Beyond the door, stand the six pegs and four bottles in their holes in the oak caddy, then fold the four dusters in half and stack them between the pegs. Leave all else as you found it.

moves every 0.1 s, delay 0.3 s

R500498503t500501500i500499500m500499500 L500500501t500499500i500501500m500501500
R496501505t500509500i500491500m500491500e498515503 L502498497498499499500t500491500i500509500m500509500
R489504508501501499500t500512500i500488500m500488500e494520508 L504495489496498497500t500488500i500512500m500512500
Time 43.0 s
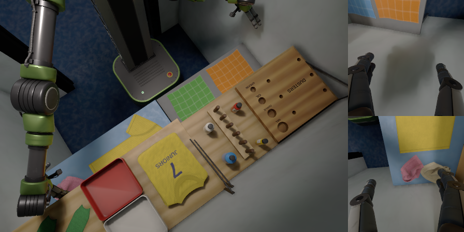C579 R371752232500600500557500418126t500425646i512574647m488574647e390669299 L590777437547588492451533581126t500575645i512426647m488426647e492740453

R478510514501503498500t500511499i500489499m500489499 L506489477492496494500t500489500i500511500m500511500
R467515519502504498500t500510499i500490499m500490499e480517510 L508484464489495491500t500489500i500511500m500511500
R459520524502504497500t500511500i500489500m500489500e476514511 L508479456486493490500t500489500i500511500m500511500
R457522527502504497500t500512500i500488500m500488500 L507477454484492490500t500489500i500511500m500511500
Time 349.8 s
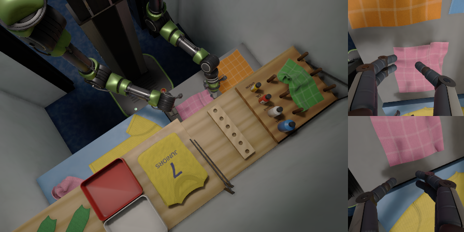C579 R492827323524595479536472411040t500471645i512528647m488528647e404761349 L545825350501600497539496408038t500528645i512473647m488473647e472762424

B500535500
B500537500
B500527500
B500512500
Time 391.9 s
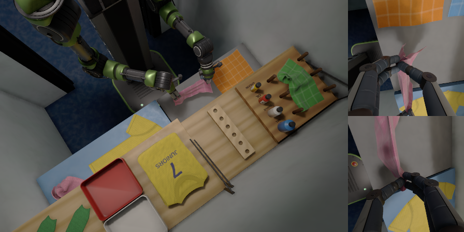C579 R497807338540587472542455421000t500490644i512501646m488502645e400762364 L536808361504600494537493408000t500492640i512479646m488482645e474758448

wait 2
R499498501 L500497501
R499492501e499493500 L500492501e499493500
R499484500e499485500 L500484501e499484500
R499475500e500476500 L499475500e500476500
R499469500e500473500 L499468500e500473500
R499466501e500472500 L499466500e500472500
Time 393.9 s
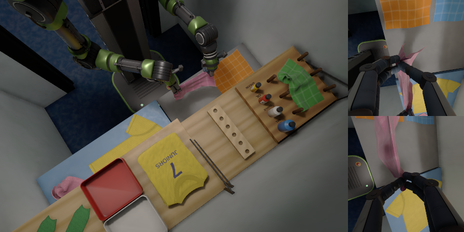C579 R497777338540587472542455421000t500490644i512501646m488502645e400733364 L536778361504600494537493408000t500492640i512479646m488482645e474729448

L499499500
hold
hold
hold
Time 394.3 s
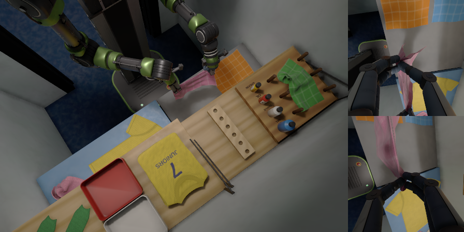C579 R497775338540587472542455421000t500490644i512501646m488502645e400730364 L537776361504600494537493408000t500492640i512479646m488482645e474725448

hold
B499505500
B498516500
B496529500
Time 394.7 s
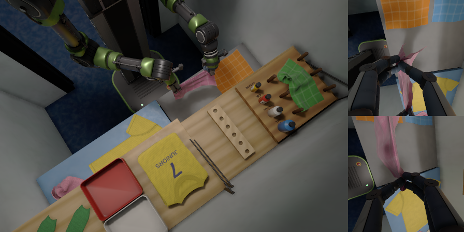C579 R497775338540587472542455421000t500490644i512501646m488502645e400730364 L537776361504600494537493408000t500492640i512479646m488482645e474725448

B494541500
B492550500
B491557500
R500499502499500500500 L501500503499500500500 B490561500
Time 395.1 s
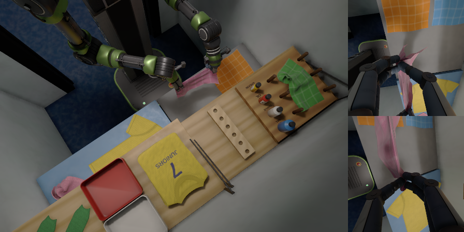C579 R503775344540587472542455421000t500490644i512501646m488502645e408730371 L543775367505600495537493407000t500492640i512479646m488482645e481725455

R498499500 B490562500
B491560500
B492556500
B492549499
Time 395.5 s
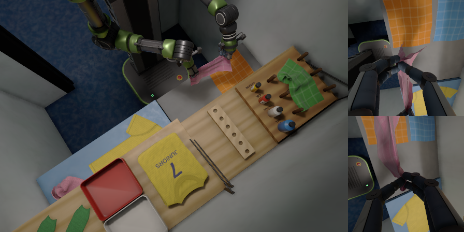C579 R523775362540587471542455421000t500490644i512501646m488502645e425730388 L562776386504600494537492408000t500492640i512479646m488482645e499725473

B494539499
B496528500
B498516501
hold
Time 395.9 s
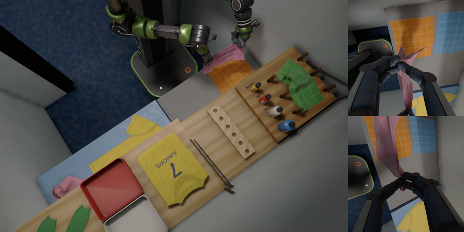C579 R538775377540587471542455421000t500490644i512501646m488502645e440730403 L578776400504600493537492408000t500492640i512479646m488482645e514725487

hold
hold
hold
hold
